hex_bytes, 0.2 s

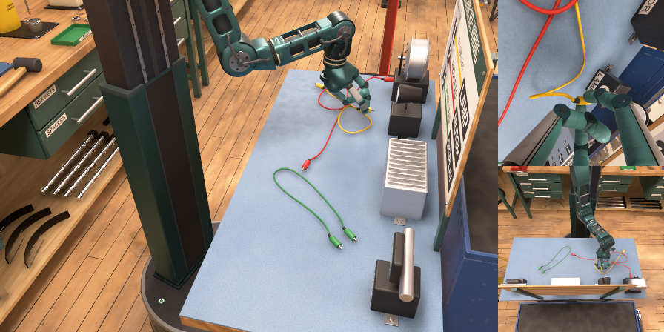R 269 713 1088, 56 81 -16, 78 -58 -23, 21, tips 0 29 104, 12 7 149, -12 7 149. Base. Camera 779, -4 64 77, 100 6 0

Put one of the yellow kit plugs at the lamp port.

8648398B381A7F77F6F59800800800800800800800800800800800800
